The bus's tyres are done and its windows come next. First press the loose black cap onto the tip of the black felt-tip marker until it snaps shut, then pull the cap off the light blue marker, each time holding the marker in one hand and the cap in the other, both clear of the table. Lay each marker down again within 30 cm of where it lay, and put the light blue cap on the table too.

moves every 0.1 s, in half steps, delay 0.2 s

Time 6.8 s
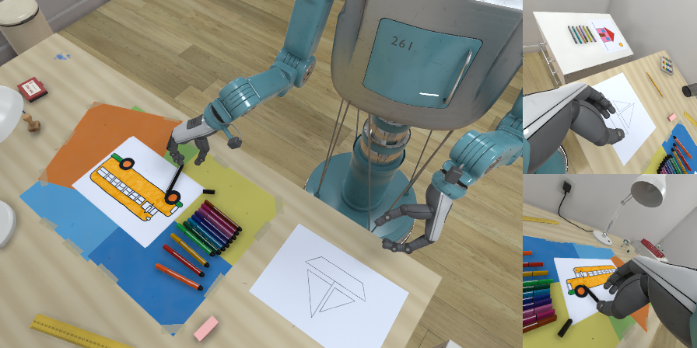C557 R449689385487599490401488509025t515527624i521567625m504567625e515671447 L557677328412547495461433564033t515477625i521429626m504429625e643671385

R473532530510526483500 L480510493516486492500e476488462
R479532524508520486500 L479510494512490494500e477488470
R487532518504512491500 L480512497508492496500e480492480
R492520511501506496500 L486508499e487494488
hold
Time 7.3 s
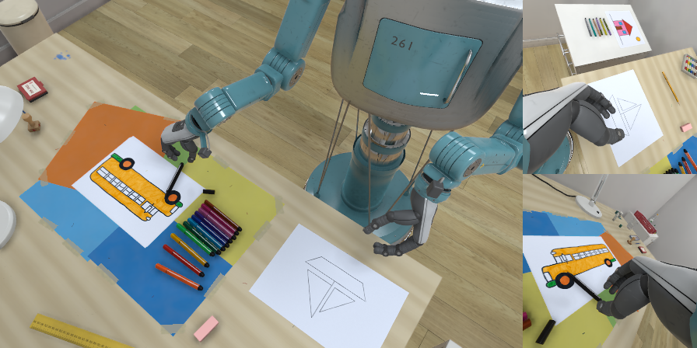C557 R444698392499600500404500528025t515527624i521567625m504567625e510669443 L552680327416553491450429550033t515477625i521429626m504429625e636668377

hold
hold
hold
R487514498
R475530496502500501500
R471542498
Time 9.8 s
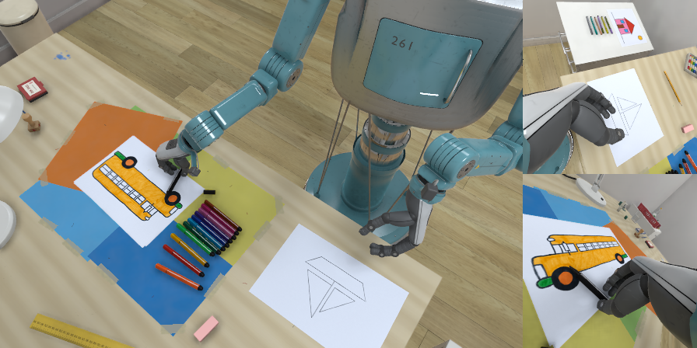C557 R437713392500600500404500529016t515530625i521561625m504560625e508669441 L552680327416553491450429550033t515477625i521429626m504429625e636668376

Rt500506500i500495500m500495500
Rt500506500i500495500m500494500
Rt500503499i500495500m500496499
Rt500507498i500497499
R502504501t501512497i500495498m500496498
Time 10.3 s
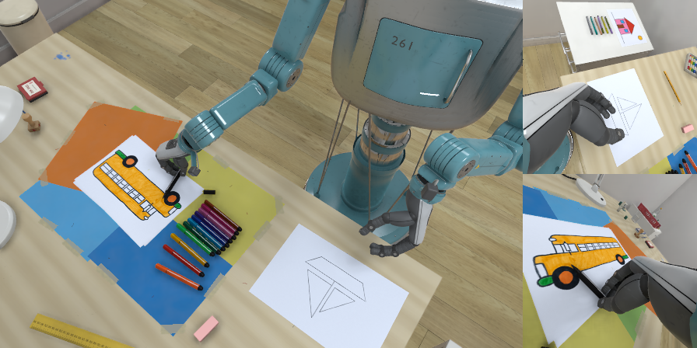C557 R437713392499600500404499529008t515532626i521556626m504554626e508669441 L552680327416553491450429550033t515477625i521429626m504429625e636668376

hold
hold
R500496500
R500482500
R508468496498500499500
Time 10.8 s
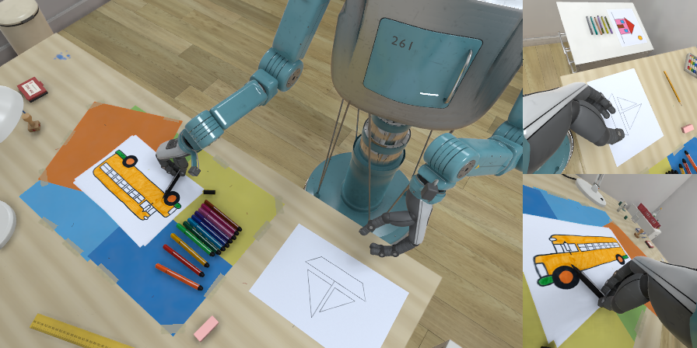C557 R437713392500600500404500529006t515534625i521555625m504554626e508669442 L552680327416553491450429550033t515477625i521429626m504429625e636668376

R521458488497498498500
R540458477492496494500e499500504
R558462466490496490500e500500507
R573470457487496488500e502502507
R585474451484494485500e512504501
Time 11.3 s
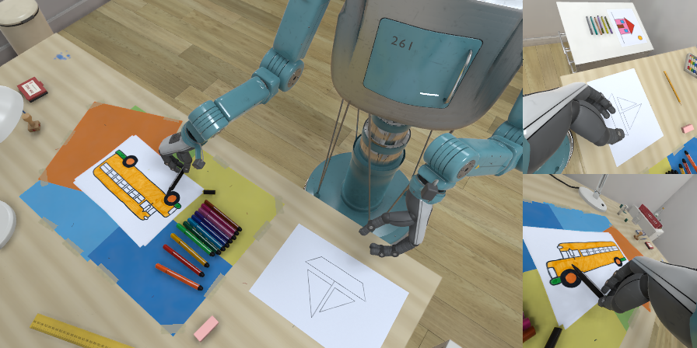C557 R445703388504600495404505527006t515534625i521555625m504554626e509669442 L551680327416553491450429550033t515477625i521429626m504429625e636668376

R586478449484494485500e512504501
R587480448482494487500e508502499
R587484448482494487500e503502500 L498502499
R590486447484494485500e501500498 L494504498e500496490
R589488449484494485500e502500494 L490506500e502494484
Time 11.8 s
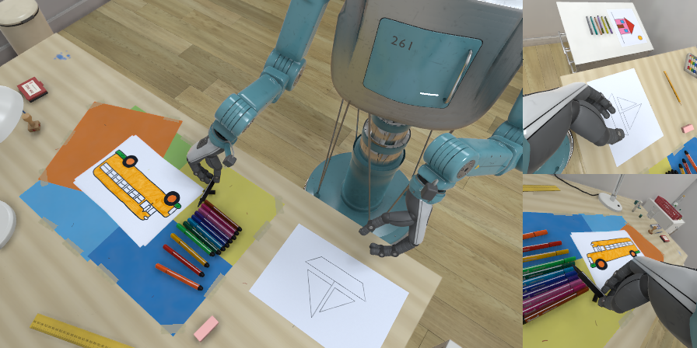C557 R468697374516597481404520520006t515534625i521555625m504554626e511670443 L551681327416553491450429550033t515477625i521429626m504429625e636668376

R587488448482494484500e502500491 L488508499e500494483
R588490446482494484500e500498490 L487510498e497496488
R588490446482494487500e501498488 L485508496
R590492447482494487500e501498486 L486510499
R590494447484494485500e499498484 L483512500
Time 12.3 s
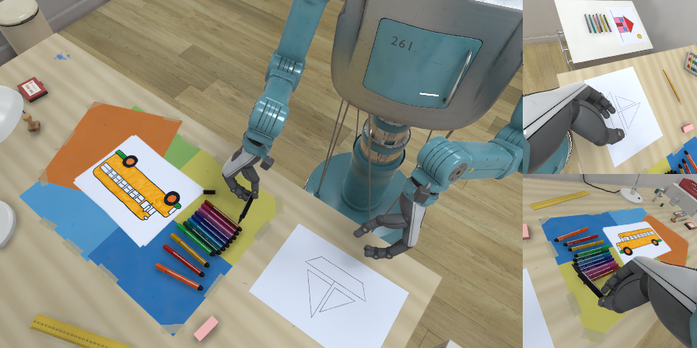C557 R492694360529590468407534511006t515534625i521555625m504554626e511670440 L548683326416553491450429550033t515477625i521429626m504429625e636667373

R588496446484494485500e502496481 L481510498
R588498446482492487500e497494480 L483510500
R584500448482494487500e490492480 L486510499
R579502452484494485500e488492476 L486510499
R572502454485494486500e495494476 L487508498
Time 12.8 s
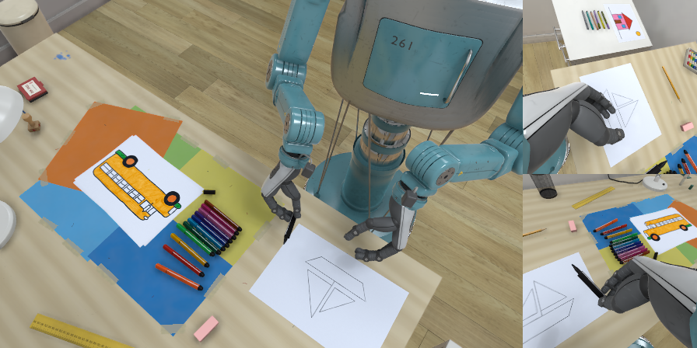C557 R516693346541580457411546500006t515534625i521555625m504554626e511668435 L544685326416553491450429550033t515477625i521429626m504429625e633666373

R563504460487496490500e495494476 L488506499
R551506469490498493500e497494480 L491506498
R539508474494498495500e499494482 L493506500
R526508482e500494487 L494504501
R512504491498498499500 L497502500
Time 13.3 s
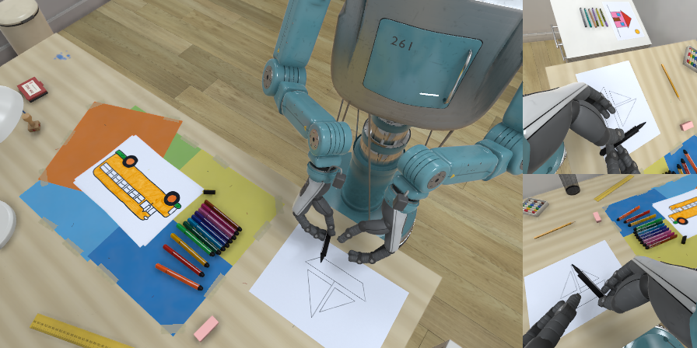C557 R532694336549572451415553492006t515534625i521555626m504554626e510667429 L541687325416553491450429550033t515477625i521429626m504429625e630666373

hold
hold
hold
hold
L491504498504506495500t500495500i500505500m500504500
L485506496507510490500
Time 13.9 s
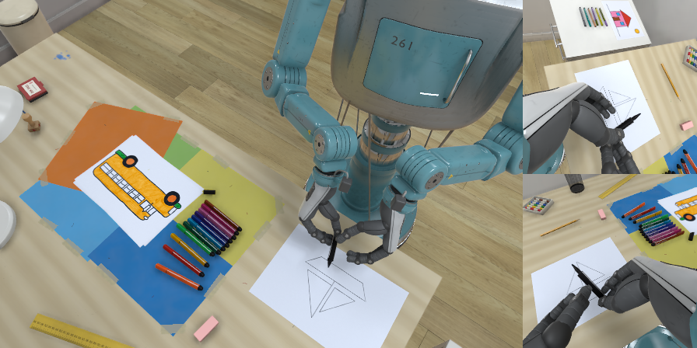C557 R534694335550571451416553491006t515534625i521555626m504554626e510666428 L541687325416553491450429550033t515477625i521429626m504429625e630666373

L480508497508510489500m500504500
L480512497506508492500t500497499i500502499m500501500
L481512498504506495500t500492498i500505498m500502499
L484510501t500499500i500501500m500500501
L492506501t500497499i500503500m500501500
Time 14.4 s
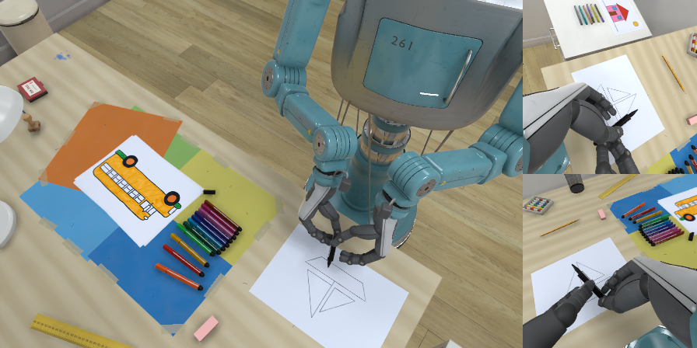C557 R534695335550571451416553491006t515534625i521555626m504554626e510666428 L537690325419559500449430550023t515472624i521435625m504433625e624663369

L497502500t500495499i500504500m500502500
Lt500503501i500498501m500501500
Lt500502501i500500501m500502500
Lt500500501i500503500m500504500
Lt500497500i500506500m500505500
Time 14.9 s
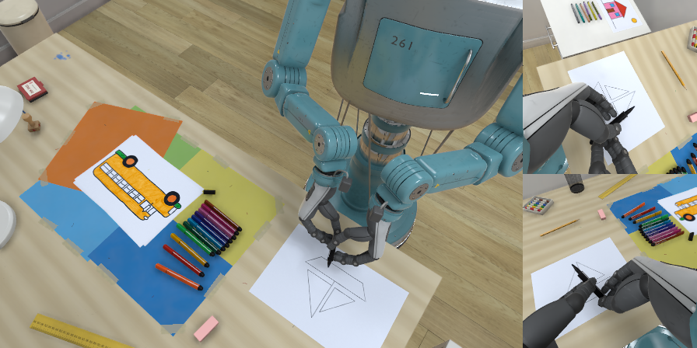C557 R534695335550571451416553491006t515534625i521555626m504554626e510666428 L535691325420560501449430550019t515469624i521436626m504434625e623663370

Lt500496500i500506500m500505500
Lt500496500i500505500m500505500
Li500506500m500505500
Lt500501500i500501499m500505500
Li500500499m500505500
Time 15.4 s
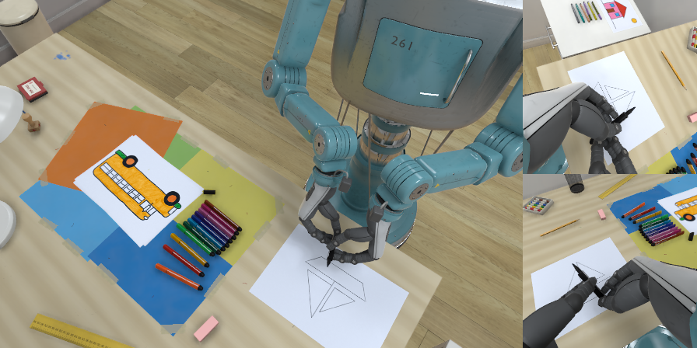C557 R534694335550571451416553491006t515534625i521556626m504554626e510666428 L535691325420559501449430550009t515466624i521443626m504442625e623663370

Lt500492498i500506498m500501499
Lt501483495i499511497m500502498
Lt502478492i499514495m500504497
Lt502480493m500506497
Li499514494
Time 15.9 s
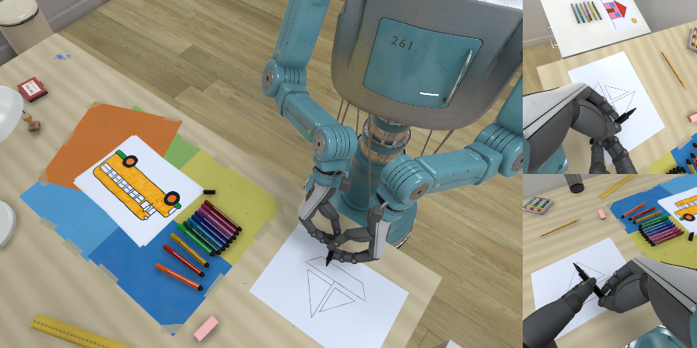C557 R534695335550571451416553491006t515534625i522556626m504554626e510666428 L535691325420559501449430550005t515464624i521445626m504443625e623663370

Lt501487496i499510496m500504498
Lt501492498i499507498m500502499
Lt501494498i499505498m500501499
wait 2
Lt500496499i500503499m500501500
Lt500499500i500500501m500500501
Lt500501500i500499500m500499500
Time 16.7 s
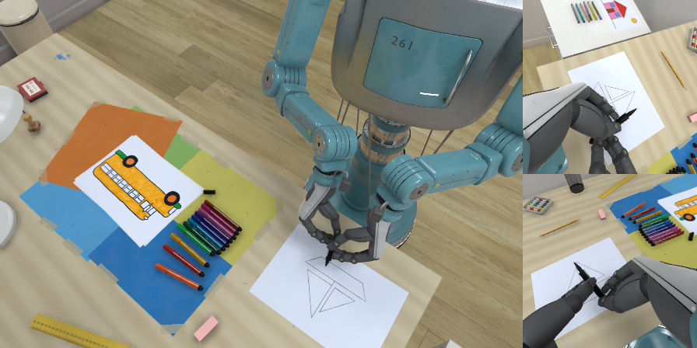C557 R534694335550571451416553491006t515534625i522556626m504554626e510666428 L535691325420559501449430550006t515465624i521445626m504443625e623663370

Lt500502500i500499500m500498500
Lt500502500i500498499m500498499
Lt500503500i500497500m500497500
Lt500504500i500492499m500496500
Lt500502500
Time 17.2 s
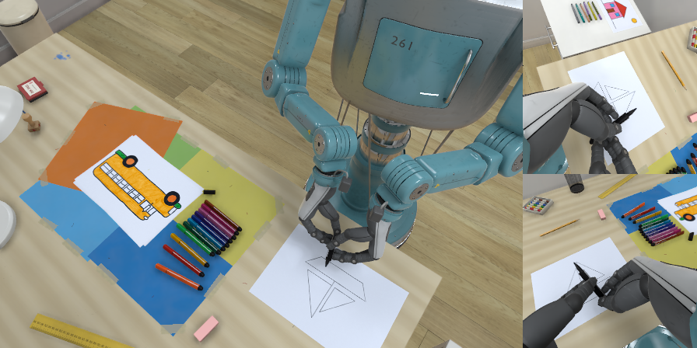C557 R534694335550571451416553491006t516534625i522556626m504554626e510666428 L535691325420559501449430550011t515467624i521443626m504441625e623663370

Li500496500
Lm500499500
L498502499
L496502499
L497502500t500494500i500506500m500505500
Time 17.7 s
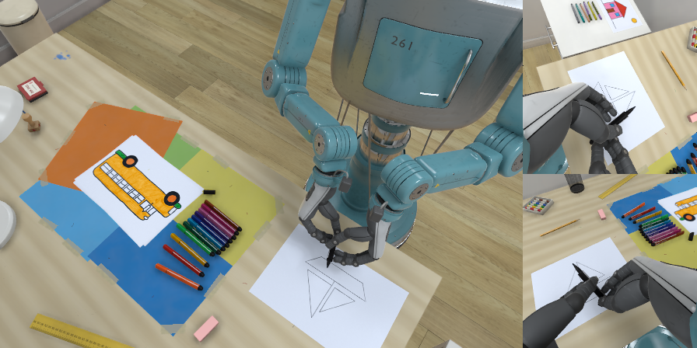C557 R534694335550571451416553491006t516534625i522556626m504554626e510666428 L535691325420559501449430550018t515470624i521436626m504437625e623663370

hold
Li500506500
Lt500495500i500507500m500505500
Lt500496499i500504499m500501500
Lt501488496i499507497m501503498
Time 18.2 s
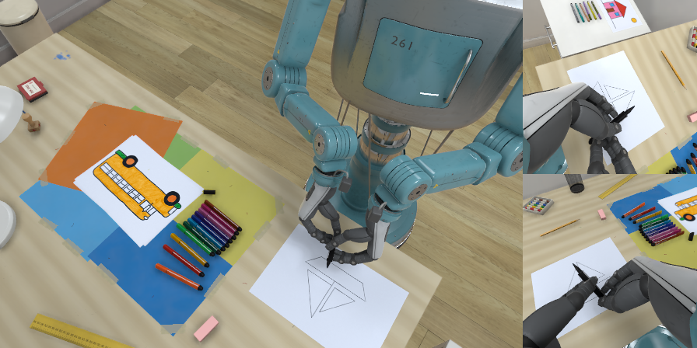C557 R534695335550571451416553491006t516534625i522556626m504554626e510666428 L534691325420559501449430550009t515466625i522442626m504442626e623663370

Rt499509497i499494498 Lt502481493i499511495m501505497
Lt502480492i499512495
Lt502480492i499514494m500507497
L498500499
Lt502481493
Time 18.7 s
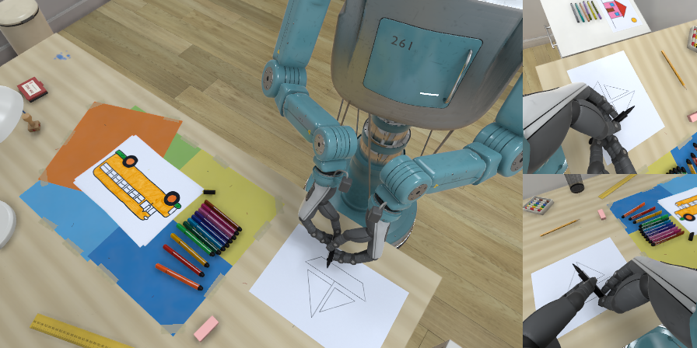C557 R534695335550571451416553491006t515534625i521556626m504554626e510666428 L534691325420559501449430550006t515464624i522443626m504442625e623663370

hold
hold
Rt500505499i500497499m500498499
Rt500499500i500499500m500499500
Ri500501500m500501500
Rt500498500i500502500m500502500
